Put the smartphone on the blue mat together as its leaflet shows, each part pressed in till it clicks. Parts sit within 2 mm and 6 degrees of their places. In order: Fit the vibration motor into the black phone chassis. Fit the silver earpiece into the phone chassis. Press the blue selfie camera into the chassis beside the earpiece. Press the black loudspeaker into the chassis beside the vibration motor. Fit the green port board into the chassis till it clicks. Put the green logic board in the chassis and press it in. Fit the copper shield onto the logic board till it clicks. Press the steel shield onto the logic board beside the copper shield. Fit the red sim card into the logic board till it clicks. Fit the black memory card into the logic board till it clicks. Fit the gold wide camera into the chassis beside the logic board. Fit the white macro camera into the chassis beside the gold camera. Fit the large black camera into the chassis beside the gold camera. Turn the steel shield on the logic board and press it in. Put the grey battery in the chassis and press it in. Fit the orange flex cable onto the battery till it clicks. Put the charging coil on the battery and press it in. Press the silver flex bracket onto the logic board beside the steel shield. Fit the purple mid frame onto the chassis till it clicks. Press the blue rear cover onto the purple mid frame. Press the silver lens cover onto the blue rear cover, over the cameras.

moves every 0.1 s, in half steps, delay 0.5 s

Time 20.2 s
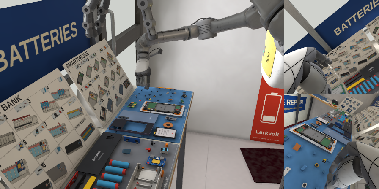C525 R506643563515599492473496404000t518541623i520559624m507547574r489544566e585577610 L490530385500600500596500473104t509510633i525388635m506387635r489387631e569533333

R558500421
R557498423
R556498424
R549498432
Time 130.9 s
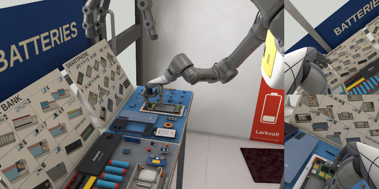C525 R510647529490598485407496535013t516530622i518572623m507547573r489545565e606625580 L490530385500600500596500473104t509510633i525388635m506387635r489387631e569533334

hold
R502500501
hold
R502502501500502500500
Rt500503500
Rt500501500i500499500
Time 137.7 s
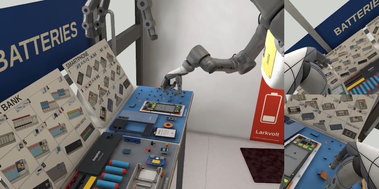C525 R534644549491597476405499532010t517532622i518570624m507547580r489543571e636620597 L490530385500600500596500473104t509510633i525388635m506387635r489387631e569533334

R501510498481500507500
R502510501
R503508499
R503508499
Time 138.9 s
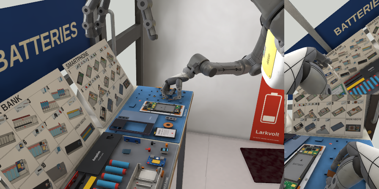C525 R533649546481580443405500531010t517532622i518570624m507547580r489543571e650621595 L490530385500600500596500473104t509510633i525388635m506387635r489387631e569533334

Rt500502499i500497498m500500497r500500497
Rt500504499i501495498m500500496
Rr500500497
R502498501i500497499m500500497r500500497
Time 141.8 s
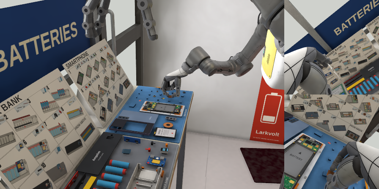C525 R532645546493599484405498531001t518539622i518565624m507547573r489544565e630622594 L490530385500600500596500473104t509510633i525388635m506387635r489387631e569533334

R437498450500496500500
R430498443e416502460
R433498445499498502500
R442500453499498502500
R458502466
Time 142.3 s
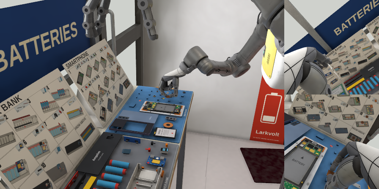C525 R528644542493599484405498531001t518539622i518565624m507547573r489544565e624623592 L490530385500600500596500473104t509510633i525388635m506387635r489387631e569533334

R472504477499498502500
R488508490
R497508498
R502508501
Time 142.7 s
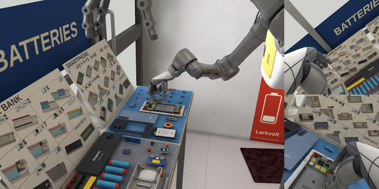C525 R514644531494599484404498529001t518539622i518565624m507547573r489544565e608624584 L490530385500600500596500473104t509510633i525388635m506387635r489387631e569533334

R503506502
hold
R502500501t500502499i500498499
R502500501t500501500i500499500
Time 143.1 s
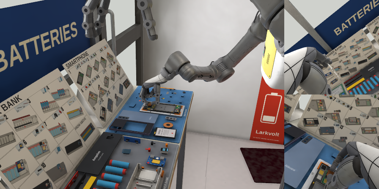C525 R507645525494598484404498527001t518539622i518565624m507547573r489544565e601624579 L490530385500600500596500473104t509510633i525388635m506387635r489387631e569533334

Rt500499500i500501500
hold
Rt500498500i500502500
hold
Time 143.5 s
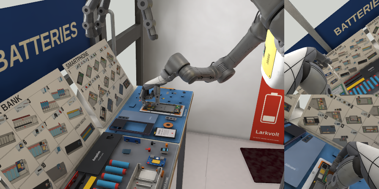C525 R507646525493598484404498527001t518538622i519564624m507547572r489544565e602624578 L490530385500600500596500473104t509510633i525388635m506387635r489387631e569533334

Rt499497500i499504500
Rt499496500i499506500
hold
Rt500498500i499505501
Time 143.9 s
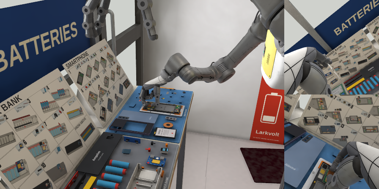C525 R507647525493598484404498527002t518538622i519565623m507547572r489544565e602624578 L490530385500600500596500473104t509510633i525388635m506387635r489387631e569533334

hold
R502496501
R502494501
R502490501
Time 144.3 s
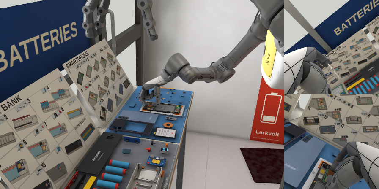C525 R507647525493598484404498527006t517535622i518568623m507547572r489544565e602624578 L490530385500600500596500473104t509510633i525388635m506387635r489387631e569533334

R503486502t500499500i500498500m500500502r500500502
R505482510i501497500m500500505r500499504
R507480519m500500506r500499505
R508486522m500500505
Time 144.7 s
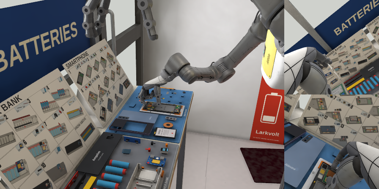C525 R507646525493598484404498527010t517533622i518572624m507547572r489544565e602624578 L490530385500600500596500473104t509510633i525388635m506387635r489387631e569533334

R508492517i500499500r500500502
R505496510r500500501
Rm500500501r500500501
hold
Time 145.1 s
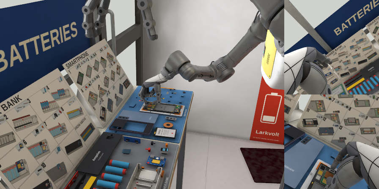C525 R507643527493598484404498527010t517532622i518570624m507547577r489544569e602623580 L490530385500600500596500473104t509510633i525388635m506387635r489387631e569533334

hold
R500502493500512500500e488504485
R497508486500524500500
R498512484503526499500
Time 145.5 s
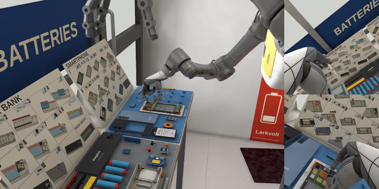C525 R508642529493598484404498527010t517532622i518569624m507547580r489543571e603623581 L490530385500600500596500473104t509510633i525388635m506387635r489387631e569533334

R500514486503520499500
R501512491500512500500
R502508497
R502508501
R502506501
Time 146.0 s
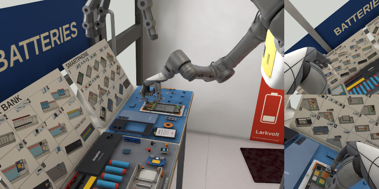C525 R507643527492598484407498538010t517532622i518569624m507547580r489543571e601624578 L490530385500600500596500473104t509510633i525388635m506387635r489387631e569533334

R502504501
Rt500502500i500498500
Rt501505500i500495500
hold
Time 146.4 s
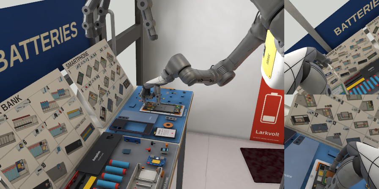C525 R507646526491599486410498544010t517532622i518569624m507547580r489543571e601627573 L490530385500600500596500473104t509510633i525388635m506387635r489387631e569533334

Rt501505500
Rt500501500i500500501
Rt500503499i500498499m500500499r500500499
Rt500503499m500500497r500500497
Rt500504499i500497499m500500496
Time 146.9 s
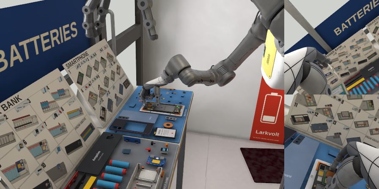C525 R507646526491599486410498544007t517534622i518568623m507547580r489543571e601627573 L490530385500600500596500473104t509510633i525388635m506387635r489387631e569533334

Rr500500497
Rm500500497r500500497
Rm500500497
Rr500501498
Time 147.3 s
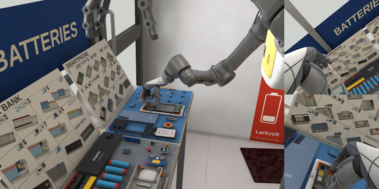C525 R507647526491599486410498544003t517537622i519565623m507547580r489543571e601627573 L490530385500600500596500473104t509510633i525388635m506387635r489387631e569533334

hold
R503500502500492500500
R503500502500484500500
R502500501500488500500
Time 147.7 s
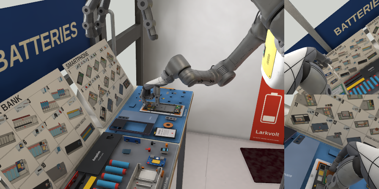C525 R507647526491599486410498544002t517537622i519564623m507547576r489544567e601627573 L490530385500600500596500473104t509510633i525388635m506387635r489387631e569533334

Rt500502499m500501499
Rt500501500i500499500m500501500
Rt500499500i500501500m500500501
Rm500499501
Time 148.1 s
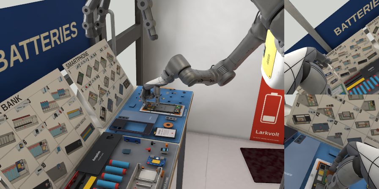C525 R507647526491599486409498541002t517537622i519564623m507547573r489544565e601626574 L490530385500600500596500473104t509510633i525388635m506387635r489387631e569533334

Rt500499500i500502500
Rt500498500
Rt499496500i499505501
Ri499506501
hold
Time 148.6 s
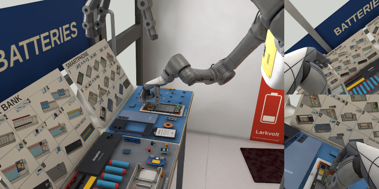C525 R507647526492599485407498538003t517537622i519564623m507547573r489544565e601626575 L490530385500600500596500473104t509510633i525388635m506387635r489387631e569533334

Ri499505501
hold
R502498501i499504501
R502494501
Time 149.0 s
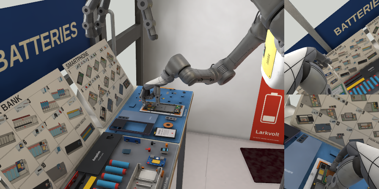C525 R507647526492599485407498538005t517535622i519565623m507546574r489544565e602626575 L490530385500600500596500473104t509510633i525388635m506387635r489387631e569533334

R502490501
R502486504i500500501r500500501
R507482512i500498500m500500503r500499503
R510482518i500497500m500500505r500499504
R510486521r500499504
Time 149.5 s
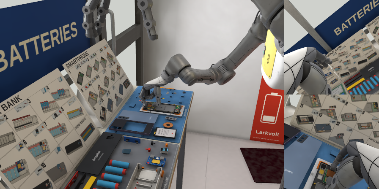C525 R507647526492599485407498538009t517533622i518569623m507546574r489544565e601626575 L490530385500600500596500473104t509510633i525388635m506387635r489387631e569533334

R508492517m500501503r500500503
R506496509m500501502
Rr500500501
R502498501
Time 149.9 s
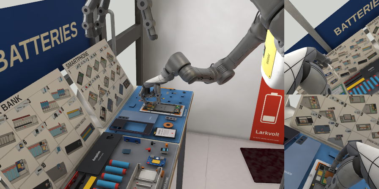C525 R507644527492599485407498538010t517532622i518571624m507546575r489544567e601625577 L490530385500600500596500473104t509510633i525388635m506387635r489387631e569533334

hold
Rt500502500i500498500
R499500494t501505500i501494500
R497504486501500503500
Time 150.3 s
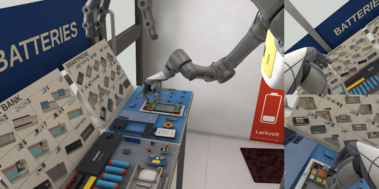C525 R508642530492599485407498538010t517532622i518569624m507547579r489543571e602625578 L490530385500600500596500473104t509510633i525388635m506387635r489387631e569533334

R495508482t501505500i501494500e492500490
R495512482t500503499i500497498e492500490
R497510491t500501500i500498500e495502492
R500510496t500501500e500502496
R502510501
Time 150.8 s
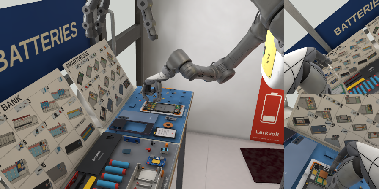C525 R508643529492599485407498538005t517535622i518566624m507547580r489543571e602625578 L490530385500600500596500473104t509510633i525388635m506387635r489387631e569533334

R503508502
R503508502
R504512500
R503516502
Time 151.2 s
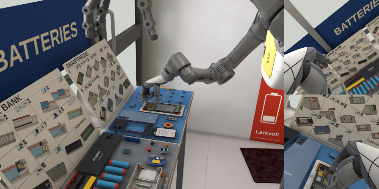C525 R507645526491599486407497538000t518539622i519562624m507547580r489543571e601625576 L490530385500600500596500473104t509510633i525388635m506387635r489387631e569533334

R503518502500500500500
hold
R503516502t500502500i500497499m500500499r500500499
Rm500500496r500500497
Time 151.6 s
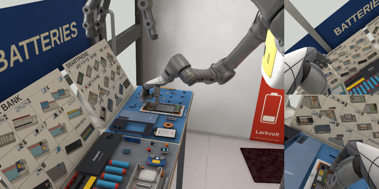C525 R507646526491599486407497538000t518539622i519562624m507547580r489543571e602625576 L490530385500600500596500473104t509510633i525388635m506387635r489387631e569533334

hold
Rm500500497r500500497
Rm500500497r500500497
hold
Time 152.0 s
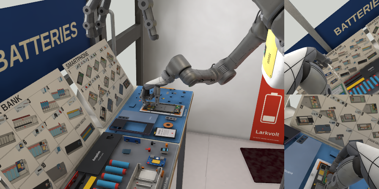C525 R507647526490598486407496538000t518539621i519562623m507547580r489543571e602626576 L490530385500600500596500473104t509510633i525388635m506387635r489387631e569533334

hold
R503508502m500500499r500501499
R503500502i500502501m499500500r500501500
R503492502t499496502i499506502m499500502r500500503
